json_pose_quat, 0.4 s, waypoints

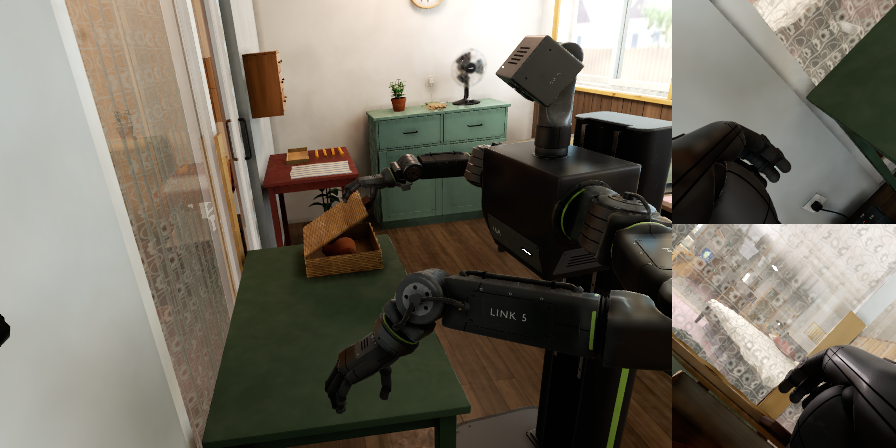R 358 -485 181, 55 -6 -84, 83 -8 55, 58, tips 13 4 105, 18 75 105, 3 74 105, -10 75 102, -22 73 92. L 535 273 161, 0 -1 -100, -98 21 0, 50, tips 12 -8 104, 18 -71 106, 3 -70 105, -11 -71 102, -23 -73 92. Base. Camera 629 774 655, -15 -91 -38, -98 19 -9
{"right": {"position": [0.358, -0.485, 0.181], "rotation": [0.216, 0.711, 0.642, 0.189], "gripper": 0.058, "thumb": [0.013, 0.004, 0.105], "index": [0.018, 0.075, 0.105], "middle": [0.003, 0.074, 0.105], "ring": [-0.010, 0.075, 0.102], "little": [-0.022, 0.073, 0.092]}, "left": {"position": [0.535, 0.273, 0.161], "rotation": [0.001, 0.629, -0.777, 0.003], "gripper": 0.050, "thumb": [0.012, -0.008, 0.104], "index": [0.018, -0.071, 0.106], "middle": [0.003, -0.070, 0.105], "ring": [-0.011, -0.071, 0.102], "little": [-0.023, -0.073, 0.092]}, "base": [0.000, 0.000, 0.000]}

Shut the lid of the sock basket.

{"right": {"position": [0.324, -0.481, 0.120], "rotation": [0.211, 0.712, 0.643, 0.187], "thumb": [0.012, 0.004, 0.105], "index": [0.018, 0.074, 0.105], "middle": [0.004, 0.075, 0.105], "little": [-0.023, 0.076, 0.092]}, "left": {"index": [0.018, -0.071, 0.105], "ring": [-0.010, -0.071, 0.102]}}
